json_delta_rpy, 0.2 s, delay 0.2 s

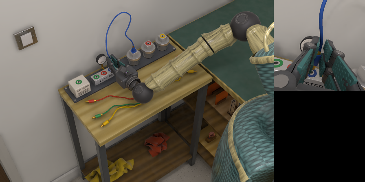R 806 300 96, 95 31 -2, 31 -95 2, 12. Camera -449 558 1389, 62 -18 -76, -31 -95 -2

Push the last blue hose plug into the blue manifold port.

{"arm": {"position": {"x": 0.5, "y": 0.6, "z": -3.8}, "grip": 0.00}}
